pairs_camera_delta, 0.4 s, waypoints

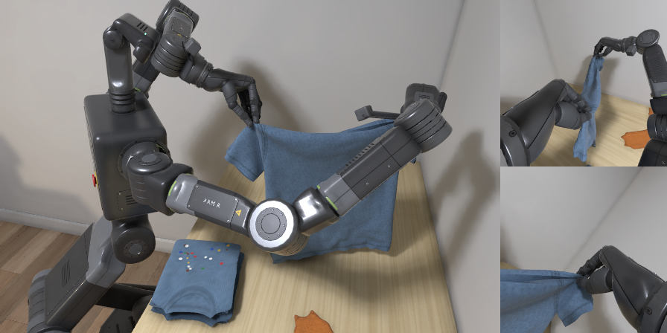R 359 -113 847, 26 29 92, 29 -93 21, 0, tips 16 39 125, 22 51 126, 6 49 126, -13 47 121, -28 49 109. L 7 -104 837, 41 91 7, -85 41 -32, 0, tips 15 -36 125, 21 -49 125, 4 -47 126, -13 -47 122, -28 -49 109. Base. Camera 791, -1 -84 -54

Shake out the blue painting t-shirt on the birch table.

R: position x=+0 y=+0 z=+0 rotation rx=+0.4 ry=+0.3 rz=-0.5 thumb thumb_x=+5 thumb_y=+39 thumb_z=-21 index index_x=-3 index_y=-22 index_z=-10 middle middle_x=-1 middle_y=-12 middle_z=-7 ring ring_x=+0 ring_y=+0 ring_z=+0 little little_x=+0 little_y=+0 little_z=+0 | L: position x=+0 y=+0 z=+0 rotation rx=-0.3 ry=-0.2 rz=-0.3 thumb thumb_x=+5 thumb_y=-38 thumb_z=-20 index index_x=-2 index_y=+22 index_z=-11 middle middle_x=+1 middle_y=+11 middle_z=-7 ring ring_x=+0 ring_y=+0 ring_z=+0 little little_x=+0 little_y=+0 little_z=+0 | base forward=+0 left=+0 turn_left=+0.0
